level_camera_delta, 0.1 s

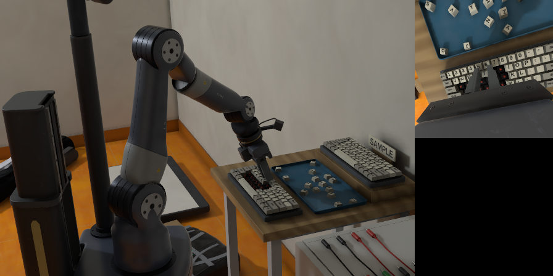R 124 770 1621, 32 94 10, 31 0 -95, 18. Camera 816, -2 37 93, 100 6 0

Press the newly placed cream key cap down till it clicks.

R499494500500500500500
